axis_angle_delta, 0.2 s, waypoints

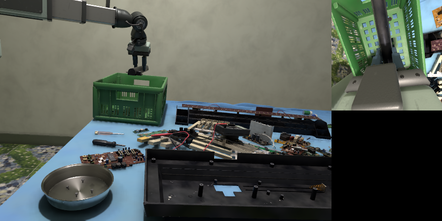R 710 330 232, 7 40 -91, 98 -18 0, 30. Camera 746 -846 342, 9 96 -26, 99 -7 8

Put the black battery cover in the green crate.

position: -1.5 2.5 -1.1; rotation: 0.27 -0.08 0.96 3.2; gripper: 0.0
